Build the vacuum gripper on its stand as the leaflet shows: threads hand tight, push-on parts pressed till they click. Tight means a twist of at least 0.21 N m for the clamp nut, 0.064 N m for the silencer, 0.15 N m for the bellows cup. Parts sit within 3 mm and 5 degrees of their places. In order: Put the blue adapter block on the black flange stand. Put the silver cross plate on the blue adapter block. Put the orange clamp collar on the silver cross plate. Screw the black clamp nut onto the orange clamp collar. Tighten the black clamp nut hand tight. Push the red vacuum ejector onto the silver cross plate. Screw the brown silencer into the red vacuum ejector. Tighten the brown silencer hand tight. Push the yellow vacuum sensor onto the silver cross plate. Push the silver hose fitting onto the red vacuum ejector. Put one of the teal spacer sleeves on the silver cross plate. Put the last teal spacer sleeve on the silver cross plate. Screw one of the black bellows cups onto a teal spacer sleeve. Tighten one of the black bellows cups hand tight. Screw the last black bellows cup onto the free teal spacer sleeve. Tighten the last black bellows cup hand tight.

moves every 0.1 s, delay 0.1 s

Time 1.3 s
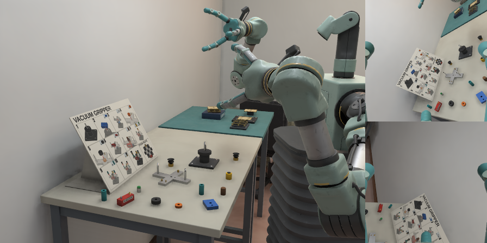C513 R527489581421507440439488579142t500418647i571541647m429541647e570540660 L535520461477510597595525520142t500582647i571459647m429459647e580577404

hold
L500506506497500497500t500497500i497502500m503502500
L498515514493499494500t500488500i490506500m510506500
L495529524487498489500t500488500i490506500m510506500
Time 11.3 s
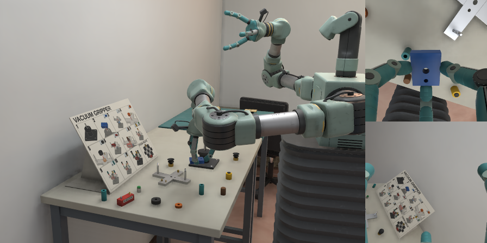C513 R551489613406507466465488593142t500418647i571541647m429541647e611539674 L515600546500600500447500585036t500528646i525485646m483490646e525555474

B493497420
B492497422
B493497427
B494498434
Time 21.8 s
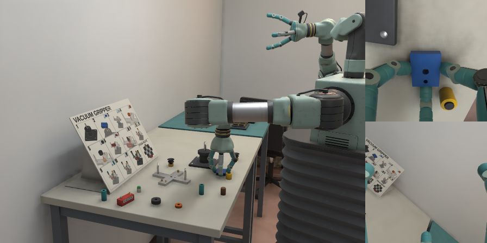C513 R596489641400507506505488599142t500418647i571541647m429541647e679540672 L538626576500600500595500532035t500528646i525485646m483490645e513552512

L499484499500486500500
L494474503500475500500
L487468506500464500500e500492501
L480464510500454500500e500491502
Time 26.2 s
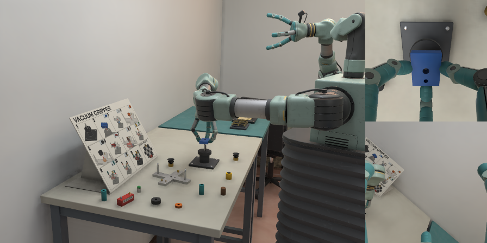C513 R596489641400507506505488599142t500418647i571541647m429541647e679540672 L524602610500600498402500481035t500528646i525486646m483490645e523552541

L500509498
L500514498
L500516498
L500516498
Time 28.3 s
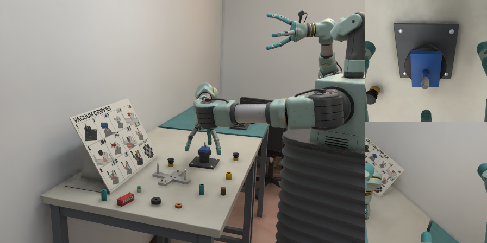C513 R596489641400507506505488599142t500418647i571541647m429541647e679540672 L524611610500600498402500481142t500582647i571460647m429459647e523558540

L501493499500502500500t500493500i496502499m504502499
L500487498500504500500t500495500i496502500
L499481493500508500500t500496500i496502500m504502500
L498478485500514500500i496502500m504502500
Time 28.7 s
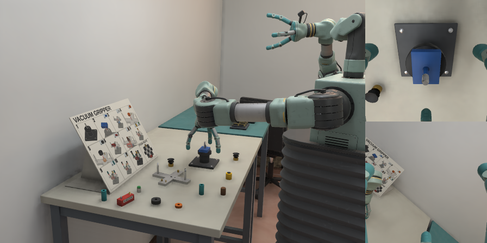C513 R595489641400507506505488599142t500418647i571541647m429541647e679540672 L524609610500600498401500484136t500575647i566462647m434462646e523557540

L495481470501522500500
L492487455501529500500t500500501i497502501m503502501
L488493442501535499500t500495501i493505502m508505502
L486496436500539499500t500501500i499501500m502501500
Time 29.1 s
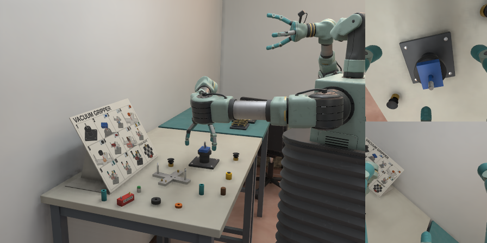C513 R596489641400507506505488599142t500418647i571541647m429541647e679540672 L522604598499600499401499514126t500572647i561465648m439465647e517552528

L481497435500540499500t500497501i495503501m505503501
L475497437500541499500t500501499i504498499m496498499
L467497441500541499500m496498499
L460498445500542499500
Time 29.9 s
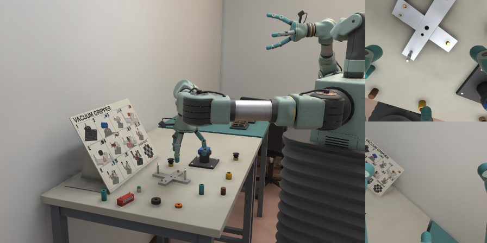C513 R595489641400507506505488599142t500418647i571541647m429541647e679540672 L498603562500600500452500588127t500572647i562465647m438464647e511544493

L472512478500524500500
L485516487500516500500
L495513495
hold
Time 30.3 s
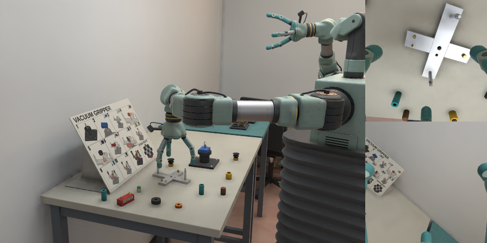C513 R595489641400507506505488599142t500418647i571541647m429541647e679540672 L490608557500600500473500596127t500572647i562465647m438464647e511545489

hold
hold
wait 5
L502507500
L502517500
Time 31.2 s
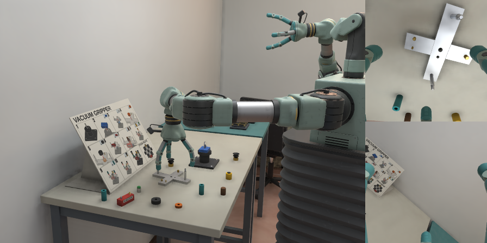C513 R595489641400507506505488599142t500418647i571541647m429541647e679540672 L490608557500600500473500596127t500572647i562465647m438464647e511546489

L502527500
L501533500
L500533499e501524504
L501531499501500500500
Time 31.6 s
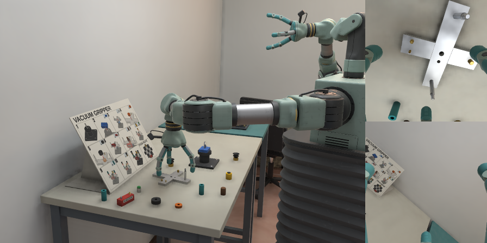C513 R595489641400507506505488599142t500418647i571541647m429541647e679540672 L491617557500600500473501596127t500572647i562465647m438464647e511552490

L501524499
L501517499
hold
L501503500
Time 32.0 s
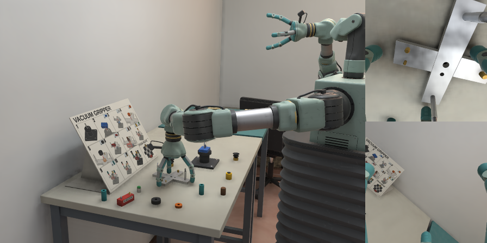C513 R595489641400507506505488599142t500418647i571541647m429541647e679540672 L491626557500600500473500596127t500572647i562465647m438464647e512556490

hold
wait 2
Lt500494500i497501500m504502500
Lt500493500i496502500
Lm504502500
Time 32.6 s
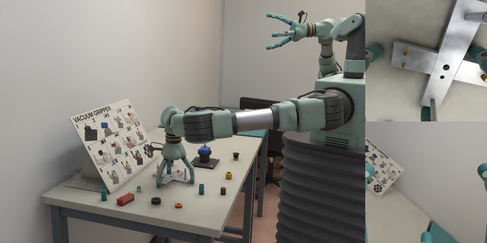C513 R595489641400507506505488599142t500418647i571541647m429541647e679540672 L491626557500600500473500596124t500568647i562464647m440465647e512557490

Lt500498500i496502500m504502500
Li496502500m504502500
Li496502500m504503500
Lt500498500i496502500m505503500
Lt500497500i495503500m501500500
Lt500502500
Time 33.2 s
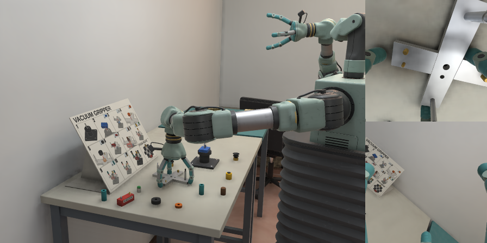C513 R595489641400507506505488599142t500418647i571541647m429541647e679540672 L491626557500600500473500596113t500565647i557467646m445468646e512557490

Li495503500m499500500
Li495503500
Li495503500
Li494503500
Li494503501
Li494503501
Lt500495500i496503501m504503501
Lt500490500i490506500m510506501
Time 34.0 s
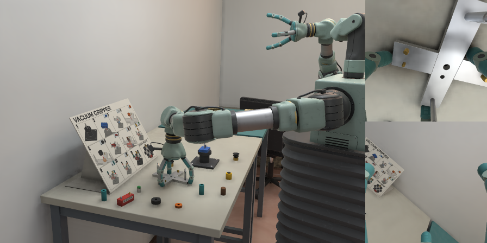C513 R595489641400507506505488599142t500418647i571541647m429541647e679540672 L491626557500600500473500596110t500567647i550471646m444468646e512556490

Lt500487501i485509500m516509501
L501499499t500488501i483510499m517510500
L501494499500498500500
L501487500500495500500i484509499
L502473502500488500500t500488500m515509500
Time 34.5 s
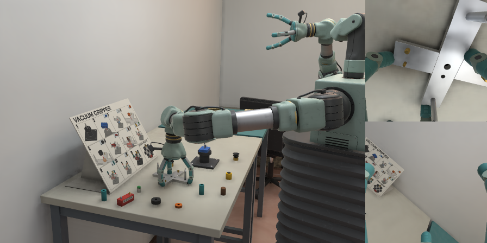C513 R595489641400507506505488599142t500418647i571541647m429541647e679540672 L491626557500600500472500596104t500564647i548473647m446469647e512556490

L504460506501480500500i485508499
L510451512501473500500
L515450519500468500500
L523453528500465500500
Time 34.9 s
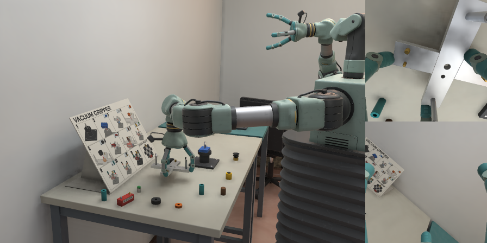C513 R595489641400507506505488599142t500418647i571541647m429541647e679540672 L493612560500600500447500585104t500563647i548473647m446469647e511550492

L527458536500463500500
L533465544500462500500
L536470548500461500500
L539476551500460500500
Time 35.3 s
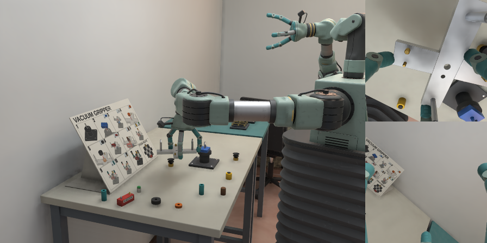C513 R595489641400507506505488599142t500418647i571541647m429541647e679540672 L501601571500600500420500560104t500563647i548473647m446469647e511546499

L539480552500460500500
L540484553500460500500
L540485553500460500500
L541487553500460500500
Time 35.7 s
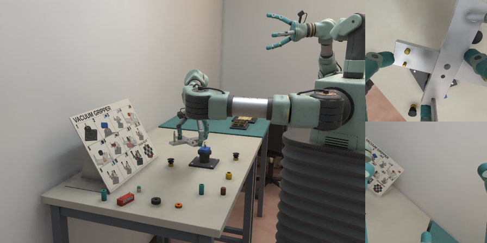C513 R595489641400507506505488599142t500418647i571541647m429541647e679540672 L514595589500600500402500518104t500563647i548473647m446469647e513545516

L540490552500460501500e521505559
L536499546500464501500e522511551
L530508538501468501500
L519516524501477500500
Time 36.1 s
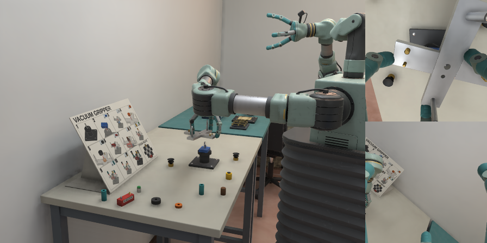C513 R596489641400507506505488599142t500418647i571541647m429541647e679540672 L528593607500600500404500471104t500563647i548473647m446469647e521548538

L510519512501484500500
L503514503
hold
hold
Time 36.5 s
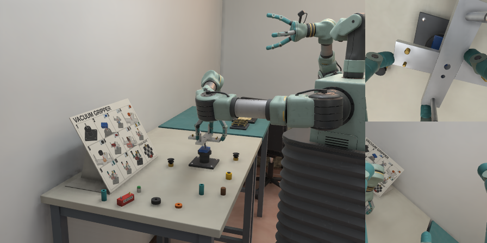C513 R595489641400507506505488599142t500418647i571541647m429541647e679540672 L530599611500600500410500457104t500563647i548473647m446469647e523552541

hold
hold
hold
hold
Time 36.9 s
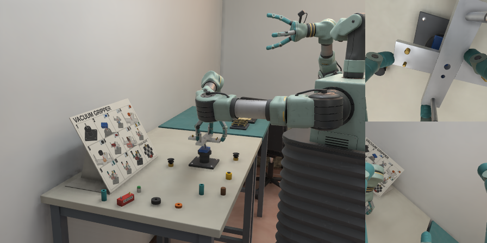C513 R596489641400507506505488599142t500418647i571541647m429541647e679540672 L530599611500600500409500458104t500563647i548473647m446469647e523553541

L500498497
hold
Li484507499m515510501
hold
hold
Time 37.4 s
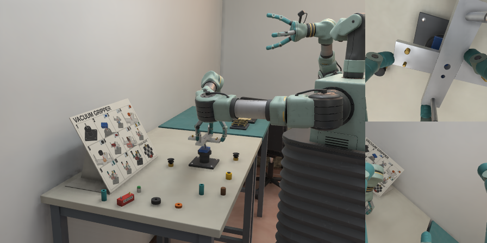C513 R595489641400507506505488599142t500418647i571541647m429541647e679540672 L530599610500600500409500458104t500563647i548473647m446469647e523553541

L501500499499499500500
L502501499
L502502499e502498503
L501502498500499501500i486509499m517510500e501498502
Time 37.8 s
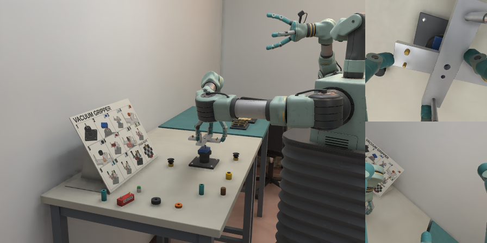C513 R595489641400507506505488599142t500418647i571541647m429541647e679540672 L530600610500600500410500457104t500563647i547472647m445469647e523553541

L501502498e500498499
L500502498
L500501498500499500500
hold
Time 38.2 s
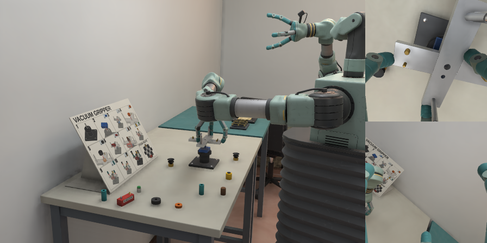C513 R596489641400507506505488599142t500418647i571541647m429541647e680540672 L531601610500600500410500456104t500563647i547472647m446469647e523552541

hold
hold
L501504498
L501509498
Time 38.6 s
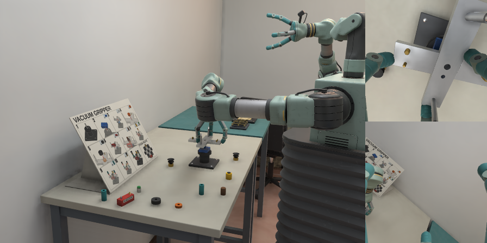C513 R595489641400507506505488599142t500418647i571541647m429541647e679540672 L530601610500600500410500455104t500563647i547472647m446469647e523552541

L501514498
L500514499
L500512499
L501508499m517509500
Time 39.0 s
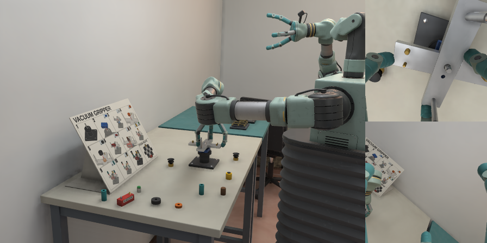C513 R595489641400507506505488599142t500418647i571541647m429541647e679540672 L530606610500600499410500455104t500563647i547472647m446469647e523555541

L501504498
hold
hold
hold
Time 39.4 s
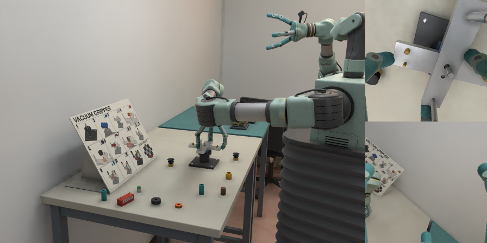C513 R596489641400507506505488599142t500418647i571541647m429541647e679540672 L531608610500600500410500455104t500563647i547473647m446469647e523557541

hold
Lt500494501i493504500m508504501
Lt500500501i499500500m500500501
Lt500502500i501499500m499499500
Lt500502500i502499500m498499500
Lt500503499i503498500m497499500
Lt500507500i511494500m493496500
Lt500506500i511494500
Lt500502500m498499500
hold
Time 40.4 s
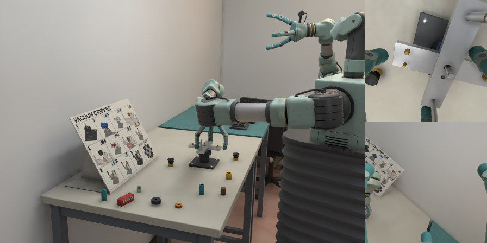C513 R595489641400507506505488599142t500418647i571541647m429541647e679540672 L531608610500600499410500455125t500572647i559466647m438464647e523557541

L500499499
L500494499
L500486499
L500473498
L501461498
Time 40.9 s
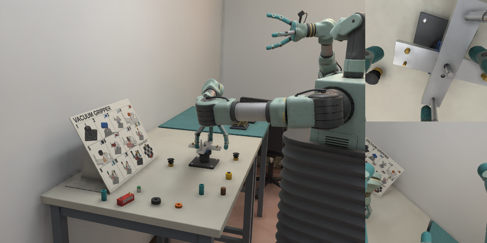C513 R595489641400507506505488599142t500418647i571541647m429541647e679540672 L530607610500600499410500455124t500570647i560465647m439465647e523556541

L501457498
L501461498
L500472499
hold
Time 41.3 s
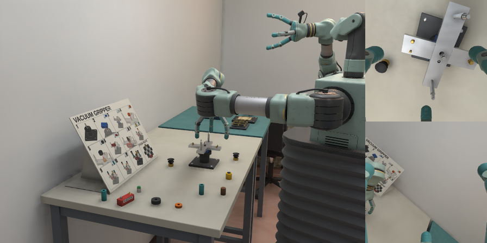C513 R596489641400507506505488599142t500418647i571541647m429541647e679540672 L531595610500600500410500455124t500570647i560465647m439465647e523547541

L500493499
hold
hold
hold
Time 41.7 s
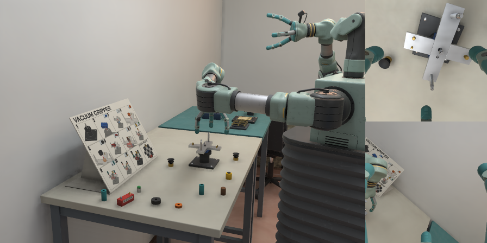C513 R595489641400507506505488599142t500418647i571541647m429541647e679540672 L530591611500600499410500455124t500570647i560465647m439465647e523545542

L500491494501499500500t500495500i497502500m502501500
L499485487501498500500t500487500i490506500m509505500
L498484472501496500500
L497491458500495500500t500492500i490506500m509505500
L496501444500494500500t500496500i490506500m509505500
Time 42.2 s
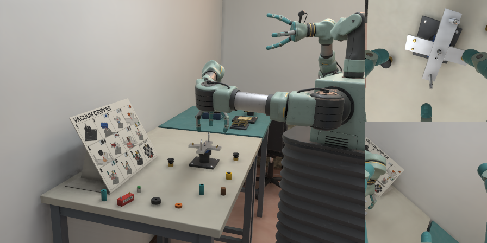C513 R596489641400507506505488599142t500418647i571541647m429541647e679540672 L530587606500600500412500453104t500558647i552470647m447469647e520543535

L494509436500493500500t500497500i490506500m509505500
L494515432499493499500t500495500i490506499m509505500
L493517431499492499500t500493500i490506494m510506498
L492518432499493499500t500492500i490506490m510506494e489521436
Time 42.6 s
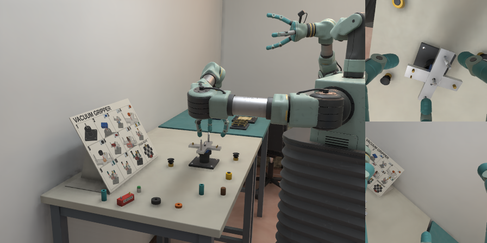C513 R595489641400507506505488599142t500418647i571541647m429541647e679540672 L528590589499600501415500447086t500555647i541476647m456475647e514546521

L490518432500492500500t500492500i489506488m510506490e493520434
L487518432500493500500t500488493i490506491m511506488e498519435
L484518433499492500500t500488489i496502495m510506491
L481518434499493500500t500488487i497501498m503502495
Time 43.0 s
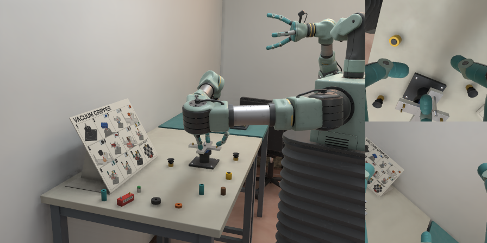C513 R596489641400507506505488599142t500418647i571541647m429541647e679540672 L525596566500600501420500440057t500543645i527484634m470483637e511553499

L478518435499492500500t500490492i498501499m502501498
L475518436500493500500t500494498m502501499
L473518438500492500500t500501505i496503498m506503498
L470518439500492500500t500505503i499501500m502501500
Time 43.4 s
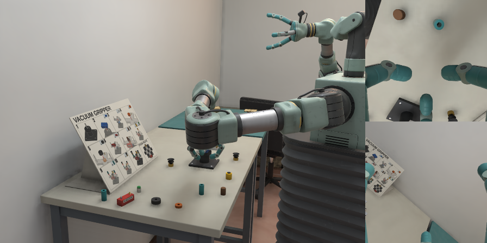C513 R595489641400507506505488599142t500418647i571541647m429541647e680540672 L518602545500600500425500434042t500529633i524486632m475485632e514557476

L468518440500492500500t500500498i500500501
L466518440500493500500t500497495
L467518441500493500500t500496497
L468519445499493500500t500497499
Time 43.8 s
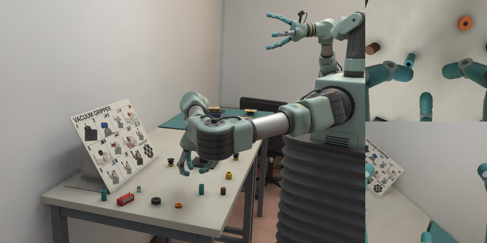C513 R595489641400507506505488599142t500418647i571541647m429541647e680540672 L507609526500600500431501427040t500530634i523487632m477487632e521557457

L472521452499493500500
L481523466
L490523480500497501500
L496516492
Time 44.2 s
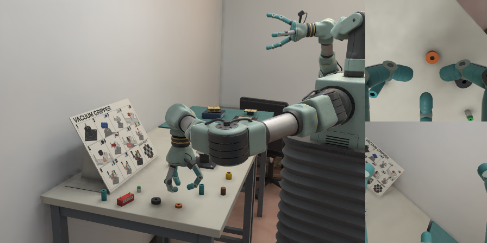C513 R595489640400507506505488599142t500418647i571541647m429541647e680540672 L496617509501600500437500422038t500528632i523487633m477487632e527556445

hold
hold
hold
hold
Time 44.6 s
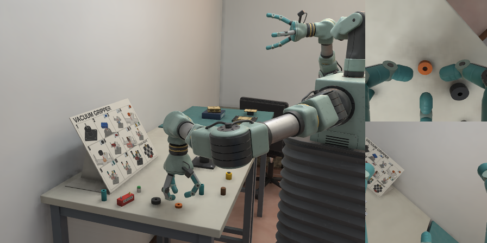C513 R595489640400507506505488599142t500418647i571541647m429541647e680540672 L496620507500600500438500422038t500527632i523487633m477487632e528557445

hold
hold
L502498501
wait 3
L501499500
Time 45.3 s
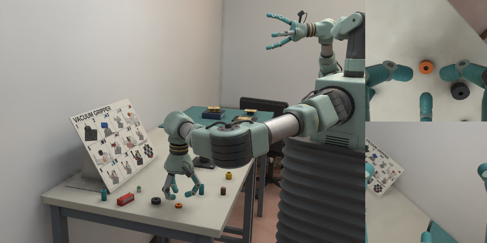C513 R595489640400507506505488599142t500418647i571541647m429541647e680540672 L496620508500600500438500422038t500527632i523487633m477487632e528557445

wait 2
L501506500
L502514500
L502521500
L501522500500499500500
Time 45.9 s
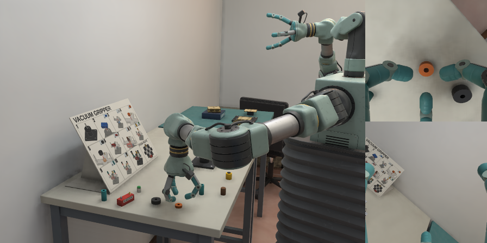C513 R595489641400507506505488599142t500418647i571541647m429541647e680540672 L496624508500600500438500422038t500527632i523487633m477487632e528558445

L501518500
L501513499
L501507499
L501503499
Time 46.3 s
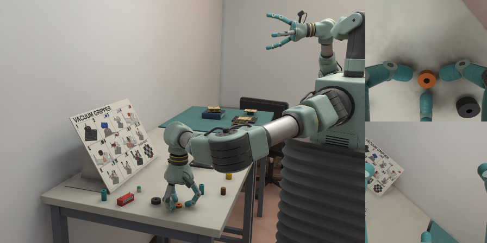C513 R595489641400507506505488599142t500418647i571541647m429541647e680540672 L496629508500600500439500421038t500527632i523487633m477487632e528560446

hold
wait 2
Lt500495500i496503500m504502500
hold
Li496502500
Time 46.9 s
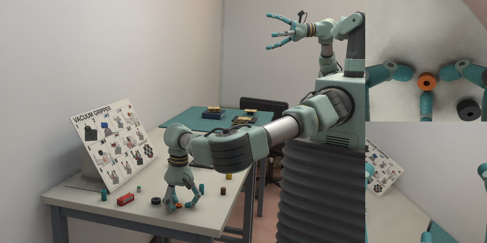C513 R595489641400507506505488599142t500418647i571541647m429541647e680540672 L496630508500600500439500421034t500525633i522488633m478487632e528560446

Lt500497500i495502500m504502500
Lt500497500i496502500m504502500
Lt500497500i496503500m504502500
Lt500497500i496503500m504502500
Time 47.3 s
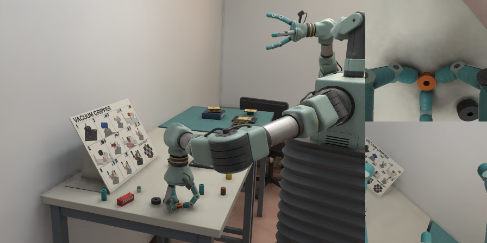C513 R595489641400507506505488599142t500418647i571541647m429541647e680540672 L496630508500600500439500421025t500521633i517490633m482489632e528560446

Lt500496500i496502500m504502500
Lt500501500i499500500m500501500
Lt500499498i497502497m502502498
Lt500498497i495503496m504503496
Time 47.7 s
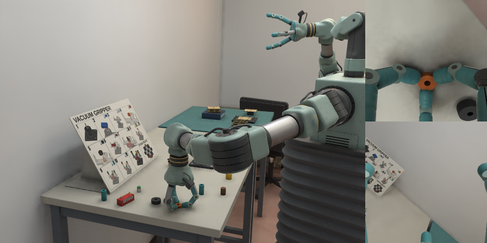C513 R595489640400507506505488599142t500418647i571541647m429541647e680540672 L496630508500600500439500421020t500519633i515492633m485491633e528560446

Lt500497498i496502497m504502497
Lt500496499i496502498m504502498
hold
L501495500t500497499
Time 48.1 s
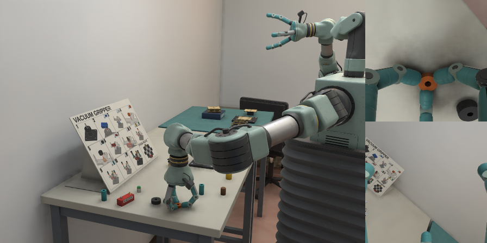C513 R595489641400507506505488599142t500418647i571541647m429541647e680540672 L496630508500600500439500421019t500519632i514492632m485491631e528560446

L501490500i496503498
L504482505500501500500
L508476512
L515472526500502500500
